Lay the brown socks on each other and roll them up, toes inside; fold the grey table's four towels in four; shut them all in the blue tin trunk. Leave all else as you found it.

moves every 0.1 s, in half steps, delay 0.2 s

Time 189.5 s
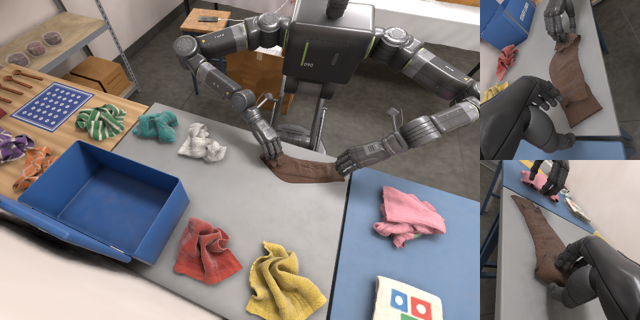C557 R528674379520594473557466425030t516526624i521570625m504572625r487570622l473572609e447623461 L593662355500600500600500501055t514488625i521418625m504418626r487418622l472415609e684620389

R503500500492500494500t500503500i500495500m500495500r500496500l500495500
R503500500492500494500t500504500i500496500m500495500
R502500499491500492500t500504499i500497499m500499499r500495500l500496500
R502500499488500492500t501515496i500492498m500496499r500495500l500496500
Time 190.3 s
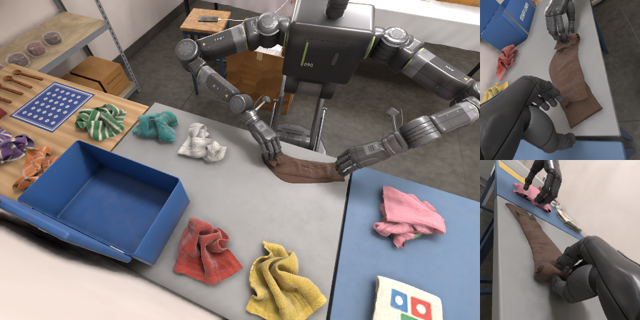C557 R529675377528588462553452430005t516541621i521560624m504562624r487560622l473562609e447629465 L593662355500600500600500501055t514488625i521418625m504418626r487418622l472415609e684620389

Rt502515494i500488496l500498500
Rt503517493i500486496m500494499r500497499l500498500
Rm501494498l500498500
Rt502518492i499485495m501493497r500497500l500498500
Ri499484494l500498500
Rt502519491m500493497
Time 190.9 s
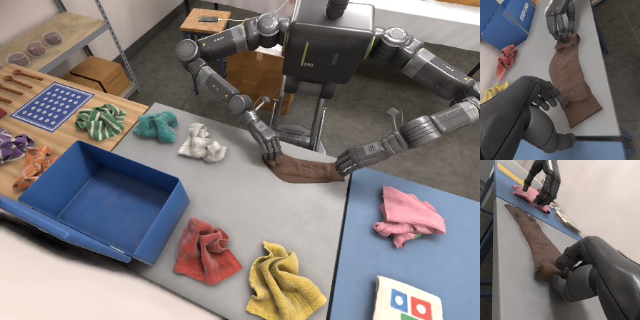C557 R529675377529587461553451430004t516541622i521560625m504561625r487557622l473558609e447630466 L593662355500600500600500501055t514488625i521418625m504418626r487418622l472415609e684620389

hold
Rr500498499l500499500
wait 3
Rt502520491m500493497
hold
hold
R501496502503500503500
R503492500505498503500
R506488498509496508500m501492497
R506484495512494511500i498484494
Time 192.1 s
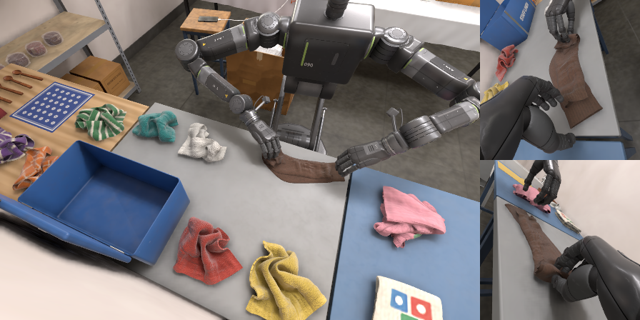C557 R529674377528588463554453430003t516541622i522559625m504560624r487555622l473556609e447628465 L593662355500600500600500501055t514488625i521418625m504418626r487418622l472415609e684620389

R506480495517492514500e502448456
R509478495519492516500r500499500l500499500e506446452
R510478494520492517500
R512480492520492517500i499484494r500499500
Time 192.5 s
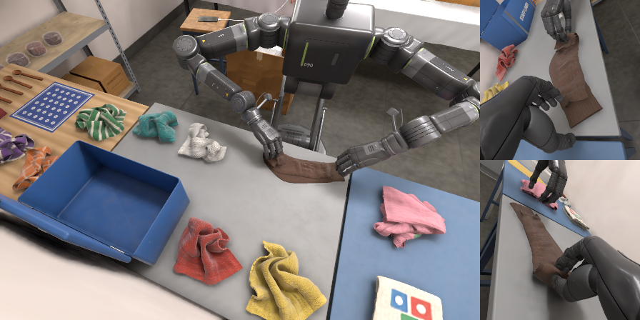C557 R530672377523593472560464428003t516541622i521559625m504559625r487555621l473556609e447622459 L592662355500600500600500501055t514488625i521418625m504418626r487418622l472415609e684621389

R512482492521492519500
R511482491520492520500t502521491
R512482490520492520500
R512482490520492520500i500484494
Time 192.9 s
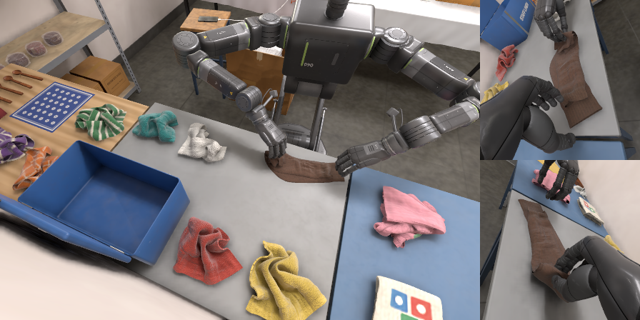C557 R532668375510599489568485428003t516541622i520559625m504559624r487554622l473555609e451612447 L593662355500600500600500501055t514488625i521418625m504418626r487418622l472415609e684620389

R513484491518492518500t502522490i500483494r500499500
R515486490518492518500m500492498l500499500
R516488488518492518500t502522490
R517490486517492520500m500492497r500499500e541468446
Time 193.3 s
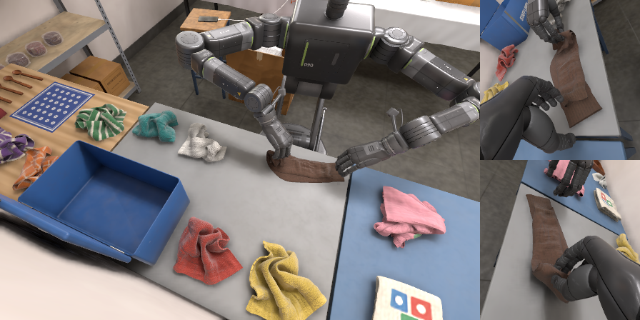C557 R534666374499600501572501431003t516541623i522558626m504559625r487553622l473555609e455607439 L593662355500600500600500501055t514488625i521418625m504418626r487418622l472415609e685620389

R518492487517490520500t502523490i498483493m500491496r500498500l500499500
R516492488517490520500
R516492488516492518500i499482493
R514492488513492518500
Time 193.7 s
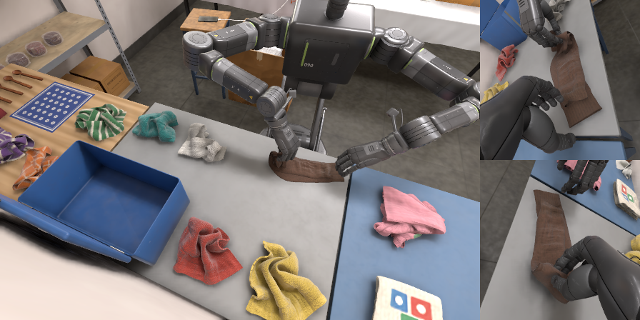C557 R537664371483597514575522438002t516541623i520558626m503558625r487552622l473554609e465601425 L593662355500600500600500501055t514488625i521418625m504418626r487418622l472415609e685621389

R509494492509494513500t502524489i499482493
R507496496507496508500l499499500
hold
R500496500501500502500r500499500l500499500
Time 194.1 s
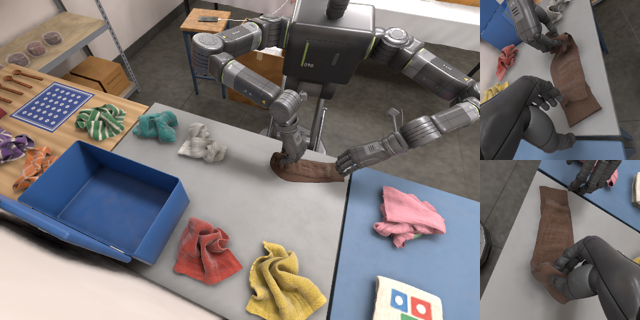C557 R539663369473594520575534443002t517541623i522558626m503558625r487552622l473553609e472598419 L593662355500600500600500501055t514488625i521418625m504418626r487418622l472415609e685620389

hold
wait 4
R497500503
hold
hold
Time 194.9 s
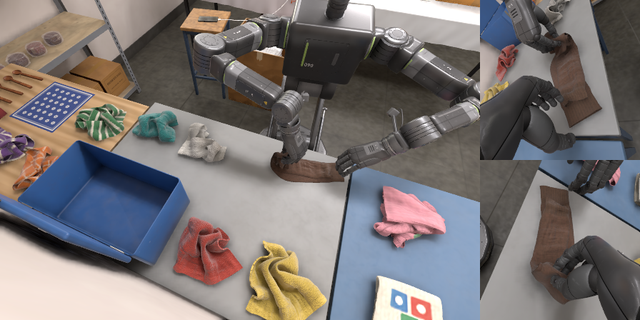C557 R539663369472594521575535444002t517541623i522558626m503558625r487551622l473552609e473598419 L593662355500600500600500501055t514488625i521418625m504418626r487418622l472415609e685621389

hold
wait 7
R501496502501498502500
R503498500504498505500
R506498498505496509500
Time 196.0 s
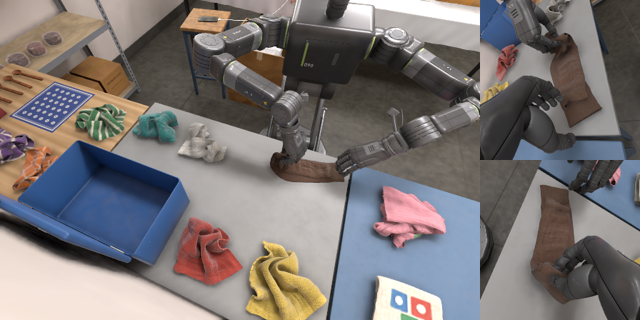C557 R539663369472594521575535444002t517541623i522558626m503558625r487551622l473552609e473598419 L593662355500600500600500501055t514488625i521418625m504418626r487418622l472415609e685621389

R507500496509496513500
R509498495510494515500
R510500494512494516500
R509500492511494519500
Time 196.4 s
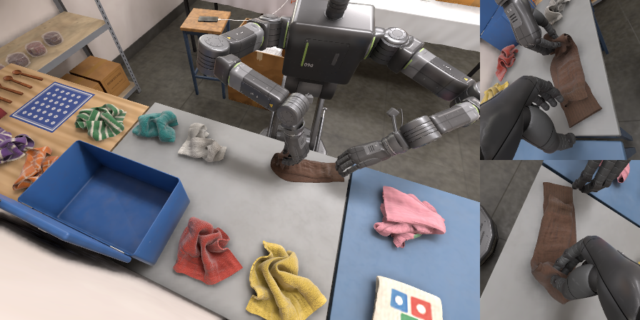C557 R540663368464590525573544448002t517541623i522558626m503558625r487551622l473552609e479597415 L593662355500600500600500501055t514488625i521418625m504418626r487418622l472415609e685621389

R510500494511494519500
R510498494512494516500
R510500494512494516500
R509502495512492516500
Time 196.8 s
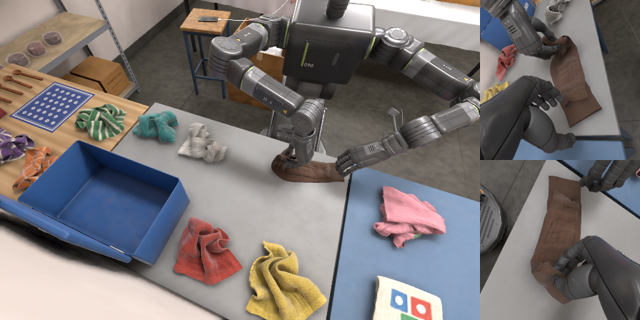C557 R542663366453583530569556455002t517541623i522558626m503558625r487551622l473552609e486596410 L593662355500600500600500501055t514488625i521418625m504418626r487418622l472415609e685620389

R510504494510492518500i498482493
R510504494509492516500
R512504492507492515500e551496483
R513504494506492513500m501491497e549498484
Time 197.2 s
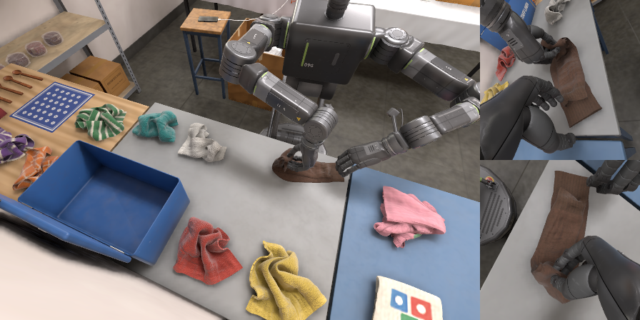C557 R544664365441573534563568464002t517541623i523557626m503558625r487551622l473552609e498597404 L593662355500600500600500501055t514488625i521418625m504418626r487418622l472415609e685620389

R513504494507492515500
R512506495506492513500
R509504495505492512500m501491496r500499500l500499500
R506502498505494509500t502525489
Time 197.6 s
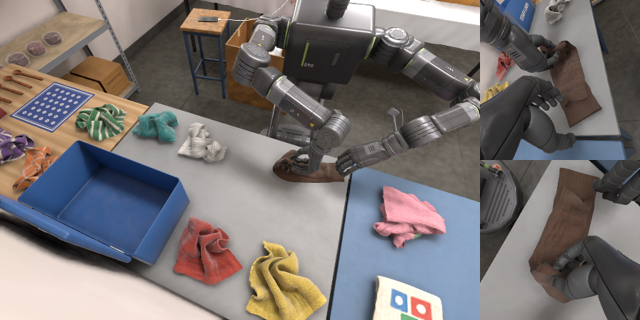C557 R546665363432565534558576471002t517541623i523557626m504557626r487551622l473552609e508597402 L593662355500600500600500501055t514488625i521418625m504418626r487418622l472415609e685620389

R504500499
Rt501525488i497482493
R500498503
Ri498481492
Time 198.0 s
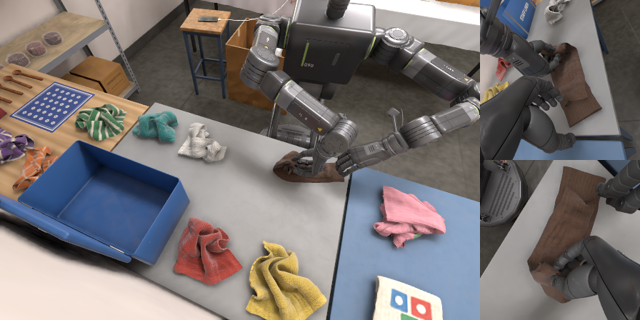C557 R547665362428561533556579474002t517541624i523558626m504557626r487550622l473552609e511598401 L593662355500600500600500501055t514488625i521418625m504418626r487418622l472415609e685620389

Rt502525488r501499500
hold
R498498501501500502500t501526488m500490496
hold
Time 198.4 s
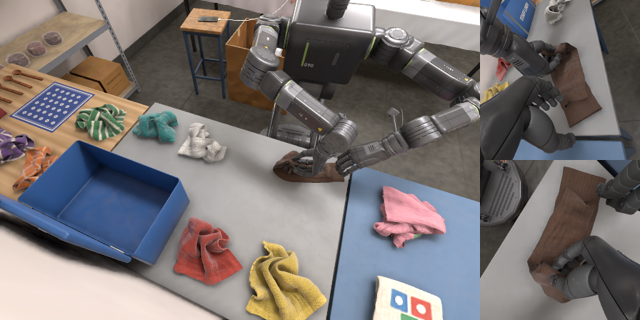C557 R547665362429562533556579474001t518541624i525557626m504557626r488550622l473552609e512598401 L593662355500600500600500501055t514488625i521418625m504418626r487418622l472415609e685620389

hold
R500498503l500499500
R501500502500498500500
R506502500500496500500
R509502498499496498500e509514495
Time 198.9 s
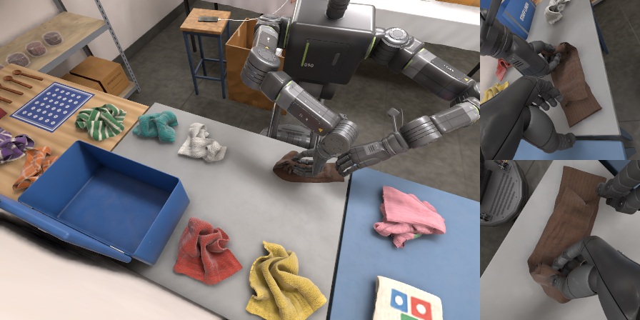C557 R547665362428561534555579475001t518540624i525557626m504557626r488549622l473551609e512598400 L593662355500600500600500501055t514488625i521418625m504418626r487418622l472415609e685620389

R510502497499494498500e509520495
R510504497500494500500e512522495
R513504497498494501500e515520495
R511506498500494500500e516518494
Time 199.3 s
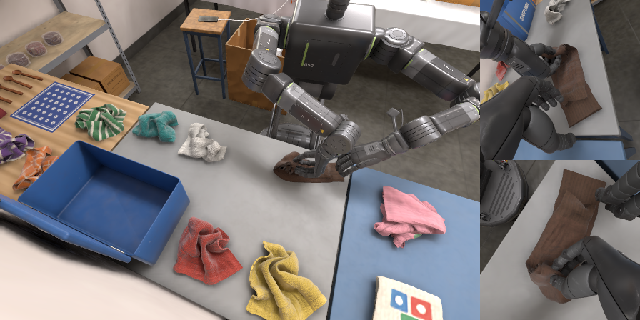C557 R549666361427561531557579476001t518540624i525557626m504557626r488549622l473551609e514601400 L593662355500600500600500501055t514488625i521418625m504418626r487418622l472415609e685620389

R510504497500494500500e513520497
R509506498500494500500e510522497
R507510499e510522497
R507510499500496500500e509520498
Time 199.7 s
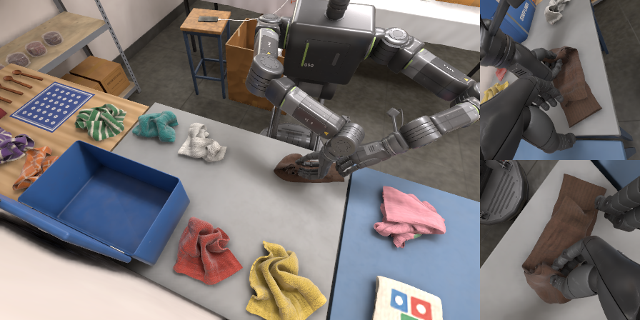C557 R552668360426561528557579479001t518540624i525557626m504557626r488549622l473551609e516605399 L593662355500600500600500501055t514488625i521418625m504418626r487418622l472415609e685620389

R507510499500494500500e511520498
R506508500e507520499
R503506500e507518499
R500504500500498500500e504518499
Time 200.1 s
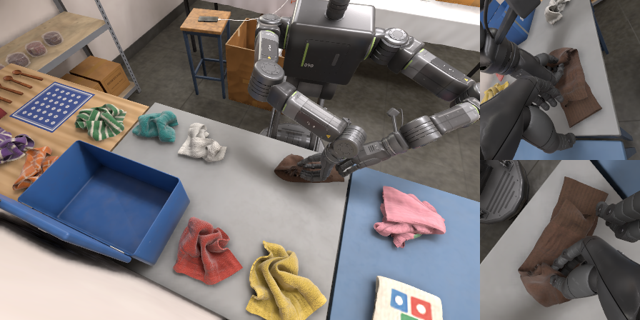C557 R553670359425561526558579481001t518540624i525557626m504557626r488549622l473551609e517608399 L593662355500600500600500501055t514488625i521418625m504418626r487418622l472415609e685621389

hold
R500500503
hold
hold
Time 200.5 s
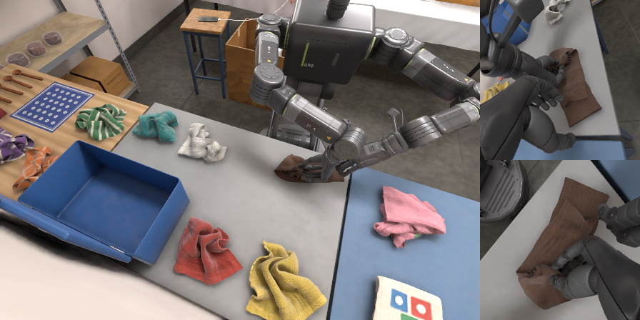C557 R554671359425561525558579481001t518540624i525557626m504557626r488549622l473551609e518611398 L593662355500600500600500501055t514488625i521418625m504418626r487418622l472415609e685621389

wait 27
R497496503t501525488i495483493m501491495l499501500
R495494504t499513494i496491496m501497497r499505500l499506501e496508501
R495492504t498497499i497501498m500504498r499514501l499511501e496512501
R495492504t498489501i498507499m500507500r500511500l500513500e496514501
R494492502t499488501i499508499m500507500r501508499l500508499
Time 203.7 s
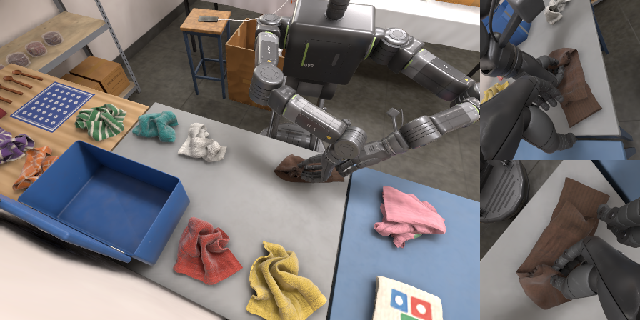C557 R554671359425561525558579481002t517541624i523557626m504557626r488550622l472553609e517612399 L593662355500600500600500501055t514488625i521418625m504418626r487418622l472415609e685621389

R494494502t499490501m500504500r500505499l501506499
R495494504t500497500i500502500m500501500
Rl500502500
Rt500501500
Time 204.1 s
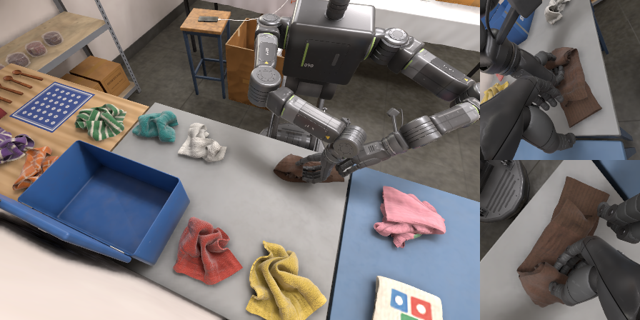C557 R553670359425561525558579481021t515529624i521565625m504565625r488563621l472565609e516613399 L593662355500600500600500501055t514488625i521418625m504418626r487418622l472415609e685621389

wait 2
R501498502
R503496500
R507496499
R510494499
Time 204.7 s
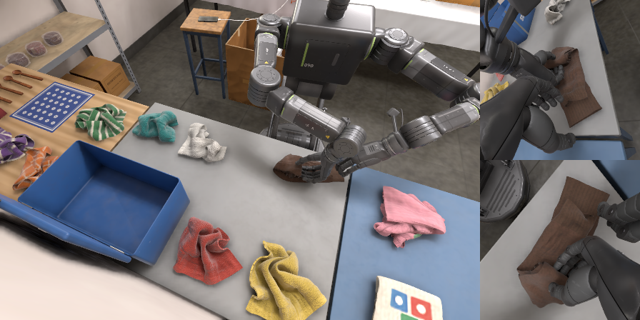C557 R553669359425561525558579481021t515529624i521565625m504565625r487565622l473567609e516613399 L593662355500600500600500501055t514488625i521418625m504418626r487418622l472415609e685621389

R513492497499500498500
R513490497t500497500i500503500m500504500r500503500l500504500
R511486498496500493500t500491500i500509500m500509500r500509500l500509500
R507482499495500485500t500486500i500514500m500514500r500514500l500514500
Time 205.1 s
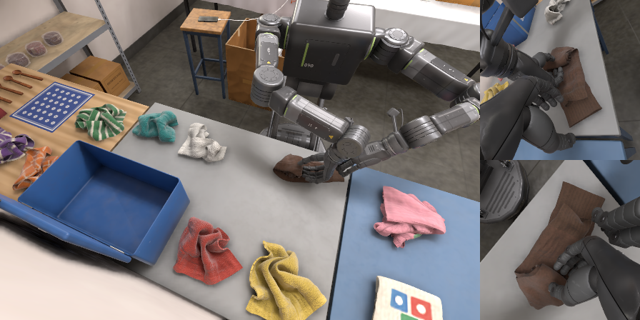C557 R556668358425561524558579481022t515528624i521566625m504565625r487566622l472568609e519613398 L593662355500600500600500501055t514488625i521418625m504418626r487418622l472415609e685621389

R503474500492500478500t500484500i500516500m500516500r500516500l500513500
R500470503491500474500m500511500
R497468503490500469500
R495470504490502467500l500503500
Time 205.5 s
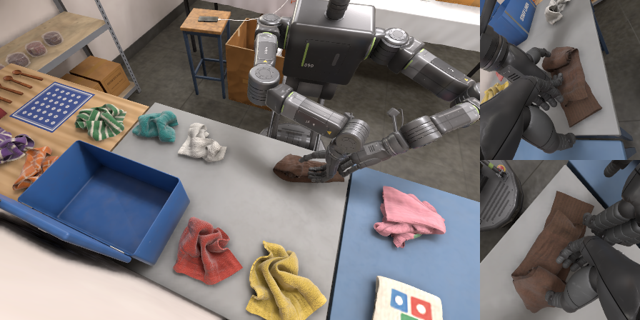C557 R557665358432570522567571478054t515513624i521582625m504582625r487582622l473583609e515612399 L593662355500600500600500502055t514488625i521418625m504418626r487418622l472415609e685621389

R490476506490502467500
R485484507488502468500
R481490509488502468500e430514526
R479492510488502468500
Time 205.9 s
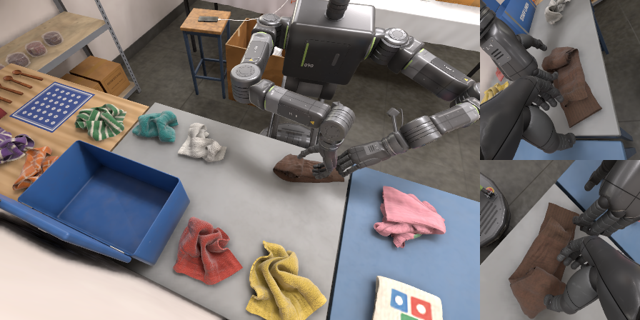C557 R557661358450585516581553473060t515509624i521584625m504584625r487585622l473587609e502612401 L593662355500600500600500501055t514488625i521418625m504418626r487418622l472415609e685621389

R477490510488502468500
R477492510488504468500
R477494510490504469500
R478496511488502468500
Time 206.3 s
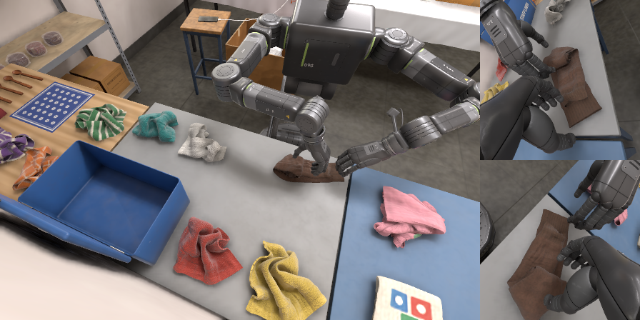C557 R554660359471595509590531469060t515509624i521584625m504584625r487585622l473587609e488616407 L593662355500600500600500501055t514488625i521418625m504418626r487418622l472415609e685621389

R477496510488502468500
R477494510488502468500
R477494510488502468500
R478496511488504468500
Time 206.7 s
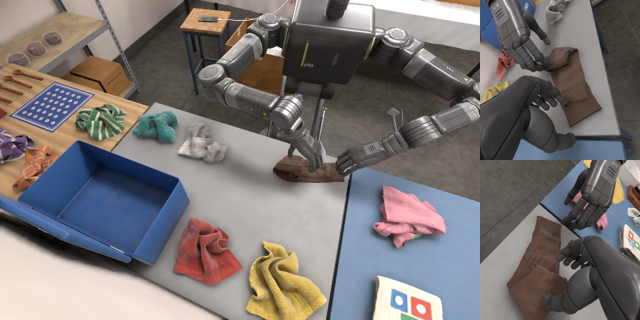C557 R550659361496600501594504465060t515509624i521584625m504584625r487585622l473587609e473625418 L593662355500600500600500501055t514488625i521418625m504418626r487418622l472415609e685621389

R479496510490504469500
R481496509489502472500
R485496507492500478500
R490498506495500485500
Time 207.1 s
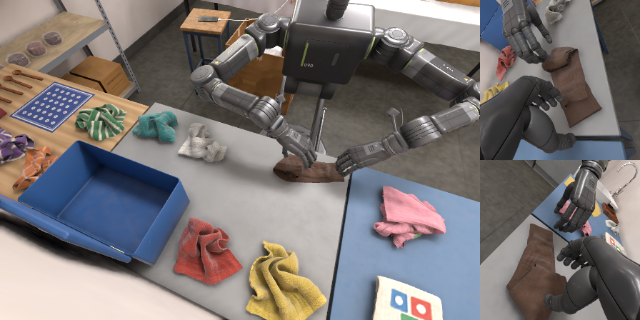C557 R546658362517598493591482464060t515509624i521584625m504584625r487585622l473587609e465632428 L593662355500600500600500501055t514488625i521418625m504418626r487418622l472415609e685621389

hold
hold
hold
hold
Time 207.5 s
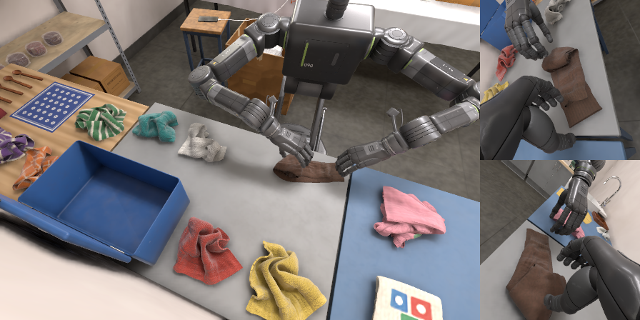C557 R545658362523597491590475464060t515509624i521584625m504584625r487585622l473587609e464635431 L593662355500600500600500501055t514488625i521418625m504418626r487418622l472415609e685621389

R501500502t500504500i500497500m500497500r500497500l500497500
R506504500500500503500t500506500i500494500m500495500r500495500l500494500
R510508499502500506500m500495500r500495500
R513508500504498507500t500504500i500498500m500499500
R514510498503498510500t501511499i500495500m500498500e513486478
R516512497505498512500t500501500i500499500m500499500
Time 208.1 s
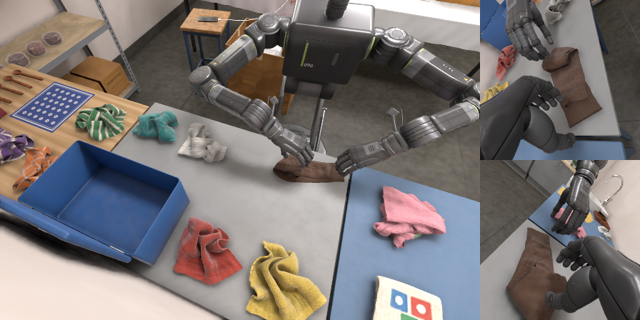C557 R546659362521597491590477464051t515514624i521579625m504580625r487580622l473581609e465635430 L593662355500600500600500501055t514488625i521418625m504418626r487418622l472415609e685621389

R516514497505498512500t500497500
R516514500503496510500
R511514501502498509500
R508512501501498507500
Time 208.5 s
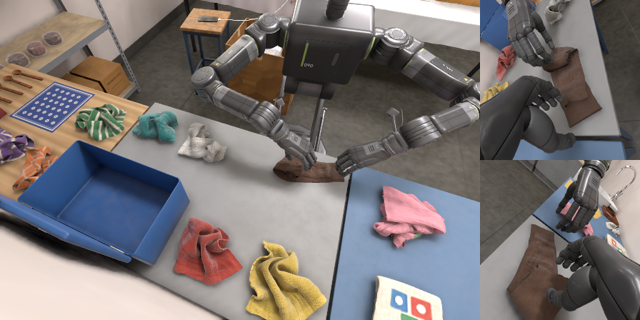C557 R549662361514599495592485465045t515518624i521577625m504579625r487579622l473581609e468632426 L593662355500600500600500501055t514488625i521418625m504418626r487418622l472415609e685621389

R506514500502500506500
R503514500501500504500
R501514502501500504500
R500514503
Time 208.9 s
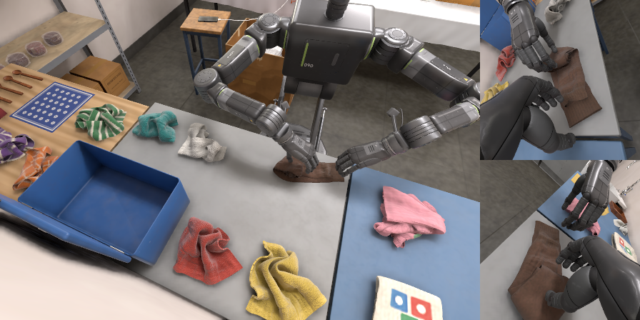C557 R551665361509600497594491466048t515515624i521578625m504579625r487579622l473581609e470632423 L593662355500600500600500501055t514488625i521418625m504418626r487418622l472415609e685621389

R500512503501500502500
R498510501501500502500
R498508501
R500506503500500503500
